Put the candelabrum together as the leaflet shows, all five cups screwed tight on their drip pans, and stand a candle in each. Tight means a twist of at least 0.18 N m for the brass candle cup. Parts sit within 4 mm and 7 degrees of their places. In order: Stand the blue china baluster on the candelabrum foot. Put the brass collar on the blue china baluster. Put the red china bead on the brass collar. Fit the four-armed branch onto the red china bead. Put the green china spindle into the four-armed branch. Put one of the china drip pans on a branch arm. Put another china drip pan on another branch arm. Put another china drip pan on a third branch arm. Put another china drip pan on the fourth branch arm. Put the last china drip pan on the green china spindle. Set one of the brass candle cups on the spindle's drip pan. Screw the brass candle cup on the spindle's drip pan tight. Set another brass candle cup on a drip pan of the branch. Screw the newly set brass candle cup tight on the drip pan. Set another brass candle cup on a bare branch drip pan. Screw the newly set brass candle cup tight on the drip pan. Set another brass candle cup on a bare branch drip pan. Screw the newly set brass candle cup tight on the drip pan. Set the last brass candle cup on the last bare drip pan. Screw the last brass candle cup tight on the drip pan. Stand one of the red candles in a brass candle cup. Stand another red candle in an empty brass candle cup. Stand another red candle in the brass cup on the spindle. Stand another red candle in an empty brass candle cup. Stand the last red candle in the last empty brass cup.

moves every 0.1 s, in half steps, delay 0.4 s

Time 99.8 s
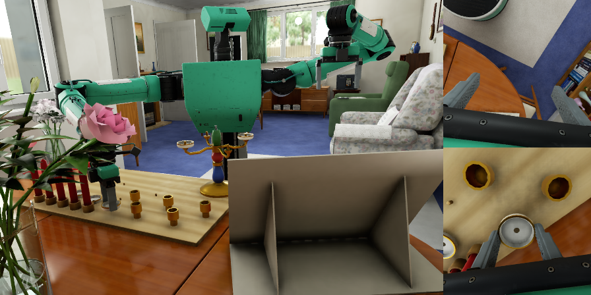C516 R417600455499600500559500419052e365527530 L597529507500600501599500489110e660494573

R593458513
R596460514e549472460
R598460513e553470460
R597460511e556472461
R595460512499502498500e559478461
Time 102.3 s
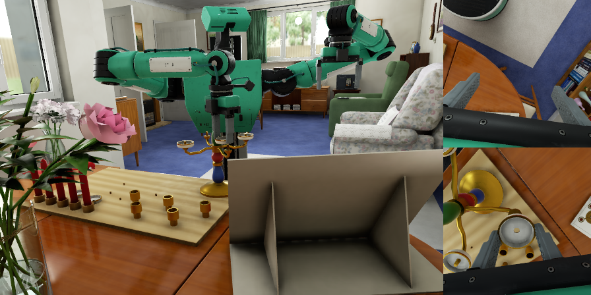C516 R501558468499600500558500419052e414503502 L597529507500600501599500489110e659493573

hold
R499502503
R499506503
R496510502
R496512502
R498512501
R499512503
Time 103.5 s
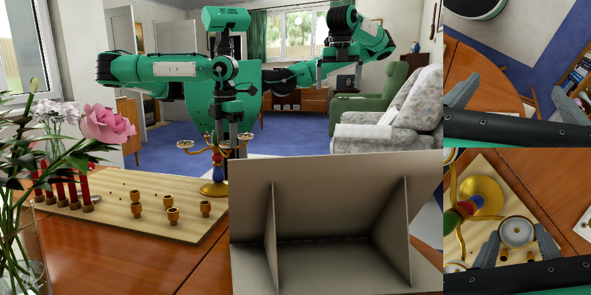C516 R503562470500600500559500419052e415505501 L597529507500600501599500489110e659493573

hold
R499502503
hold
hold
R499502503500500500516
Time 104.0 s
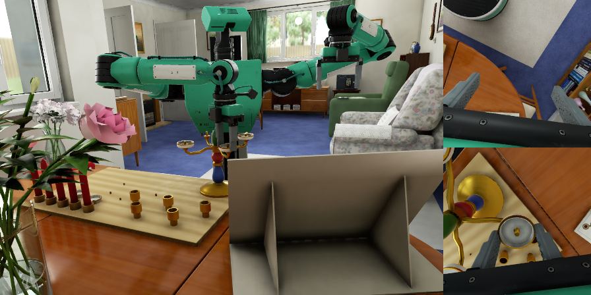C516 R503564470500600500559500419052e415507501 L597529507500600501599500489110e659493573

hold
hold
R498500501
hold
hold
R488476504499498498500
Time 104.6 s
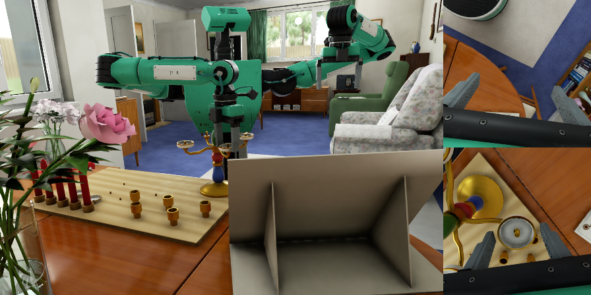C516 R503565470499600500559500419068e415507501 L597529507500600501599500489110e659493573

R475454504497496499500
R445448507496494502500e458462523
R415458512497490504500
R397472512496486505500
R391486513496486505500
R391500513497486506500
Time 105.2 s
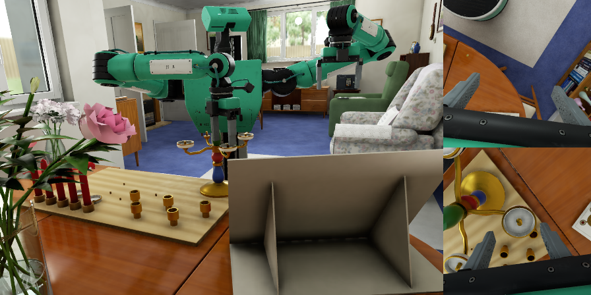C516 R500558470500600499560499420068e413504502 L597529507500600501599500489110e659493573

R393514512497486506500e418506546
R396532513496486505500e422512549
R400542513496486505500
R402550512496488505500
R402552512496488505500
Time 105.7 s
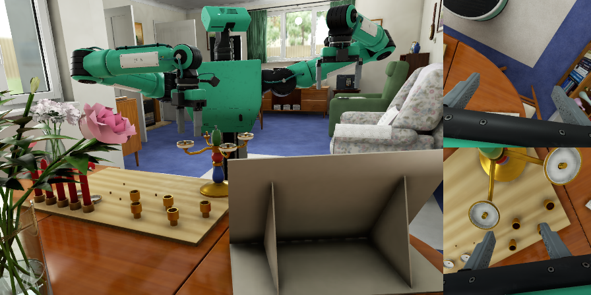C516 R476553473496600495568499427068e392502512 L597529507500600501599500489110e659493573

R402554512496488505500
R405552513496488505500e438524563
R405554513496488505500e444522564
R402554512496486505500
R404554511496486505500
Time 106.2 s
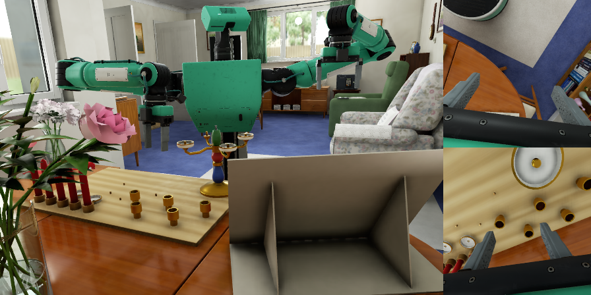C516 R449564475493599491577499436068e371508526 L597529507500600501599501489110e660494573

R405552513495488503500
R405552513495488503500
R404552511495488503500e461522575
R405552510493488504500e468516572
R408550511496488505500e474514566
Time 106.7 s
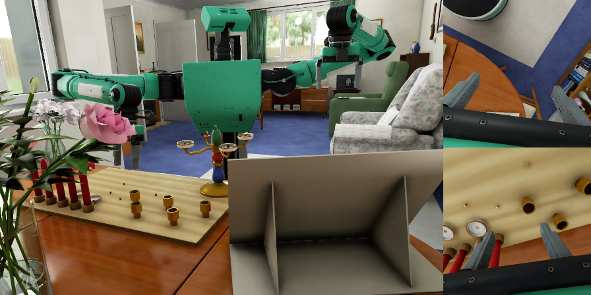C516 R422579478491599485585500447068e356517544 L597528508500600501599500489110e660494573

R424540511496490505500e481514553
R445528507496494502500e489508538
R472516504498496501500e495502516
R492508502
hold
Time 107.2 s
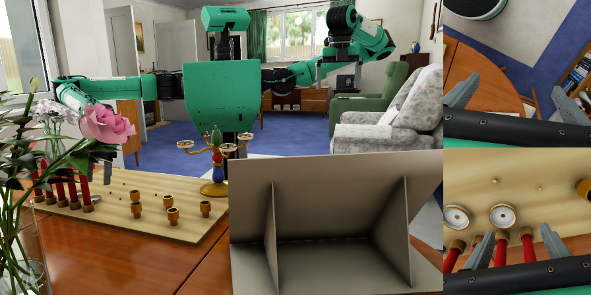C516 R397592481491597480590500457068e346523563 L597529508500600501599500489110e660494573

hold
hold
hold
hold
R503500501
hold
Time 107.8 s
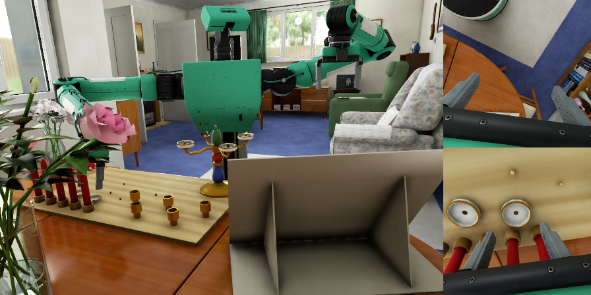C516 R392595481490597478591500459068e345524568 L597529508500600501599500489110e660493573

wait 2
R498524501498500501500
R498548501
R498556501
R498548501
R499530503
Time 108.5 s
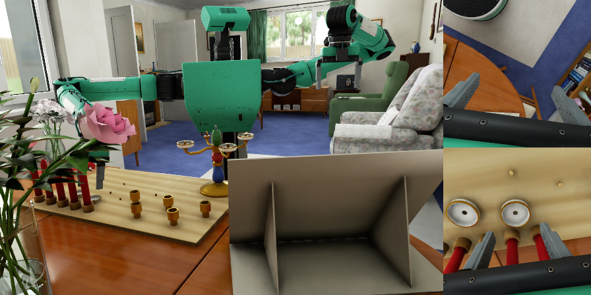C516 R392595481490597478591500459068e345524568 L597528508500600501599500489110e660493573

hold
R501502502
hold
R501500502500500500472
hold
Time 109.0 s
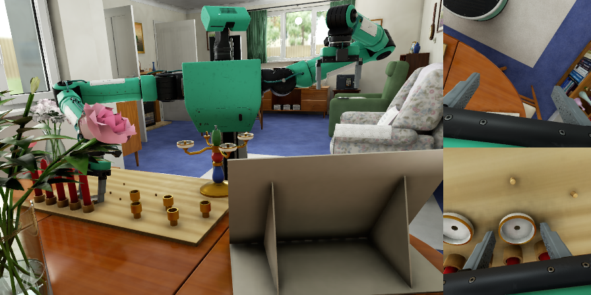C516 R392606481490597478591500459068e345528566 L597528507500600501599500489110e660493573

hold
hold
R501498502
R509482504500502500500
R524464510
R551454518499504498500e506482490
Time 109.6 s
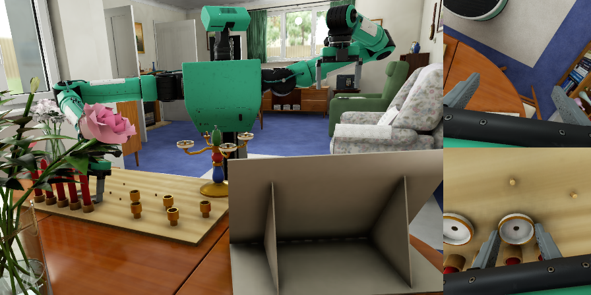C516 R392606481490597478591500459052e345528566 L597529508500600501599500489110e660493573

R574452528500506500500e509478475
R588452532500508500500
R589452534500508500500
R588452532500508500500
R588452532500508500500
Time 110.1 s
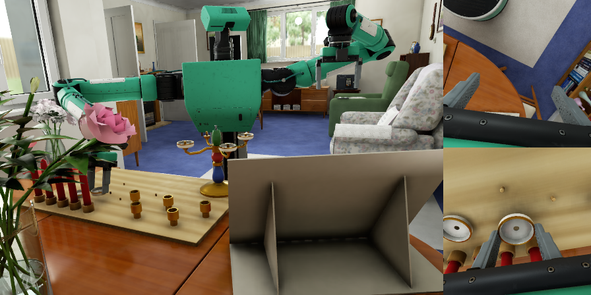C516 R399598484490597478590499457052e345526566 L597528508500600501599500489110e660493573

R588452532502508499500e530472438
R588452532500506500500e534462436
R589452534500506500500
R589452534500508500500
R588452532501508497500
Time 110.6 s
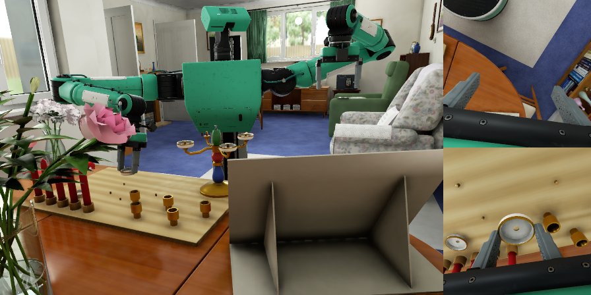C516 R422585492488597478587500450052e350522555 L597529507500600501599500489110e659493573

R589454534501506497500
R589452534500506500500e570450428
R588452532500508500500e577448431
R588452532502508499500e580448438
R586454533502508499500e586448444
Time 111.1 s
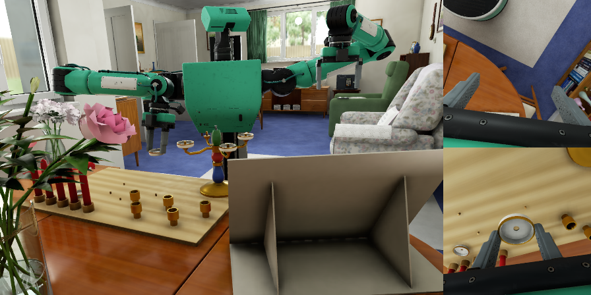C516 R446572501487597479583500445052e361513537 L597529507500600501599500489110e659493573

R586452533500506500500
R582458533499506498500
R563484525499506498500
R541510517
R516518509
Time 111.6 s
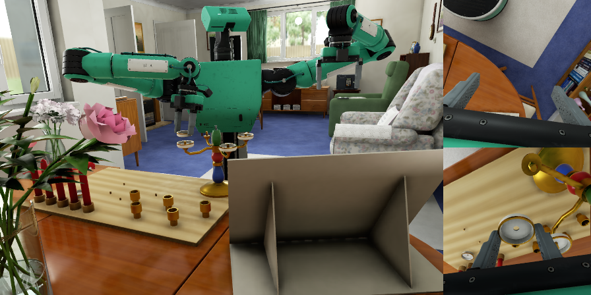C516 R469559509485597481579500439052e382501519 L597529507500600501599500489110e659493573

hold
hold
hold
hold
hold
